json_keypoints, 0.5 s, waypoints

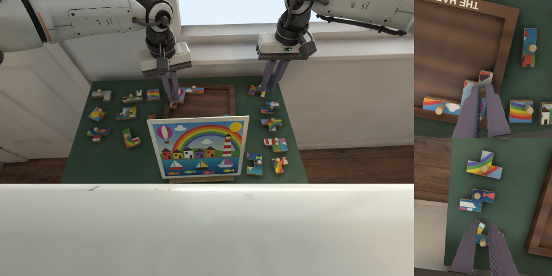R 565 -196 70, 0 0 -100, -2 100 0, 18. L 546 110 45, 0 0 -100, -31 95 1, 10. Base. Head 0 62. Camera 134 0 524, 47 0 -88, 0 -100 0
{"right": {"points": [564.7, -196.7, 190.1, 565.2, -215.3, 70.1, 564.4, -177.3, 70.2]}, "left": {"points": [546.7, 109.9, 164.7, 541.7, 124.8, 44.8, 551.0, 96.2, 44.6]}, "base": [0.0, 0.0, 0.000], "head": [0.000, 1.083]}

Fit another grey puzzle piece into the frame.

{"right": {"points": [564.8, -196.2, 190.3, 565.3, -214.8, 70.3, 564.5, -176.8, 70.4]}, "left": {"points": [547.8, 111.1, 159.2, 541.1, 132.9, 39.3, 555.3, 90.1, 39.2]}, "base": [0.2, 0.0, 0.000], "head": [-0.002, 1.081]}
